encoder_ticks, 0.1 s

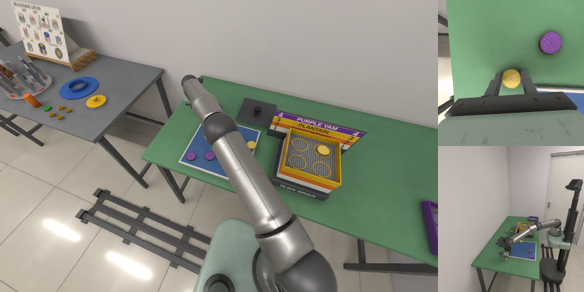R joints -50 73 -15 37 4 57 38, 614 525 19, 29 3 -96, 13 -99 1, 43. Torso joints 508. Base. Camera -1 175 688, 53 20 -83, 36 -93 0
1477,2878,1874,2472,2094,2699,2481,43,508,0,0,2048

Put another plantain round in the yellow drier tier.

1475,2850,1874,2496,2092,2701,2476,41,508,0,0,2048
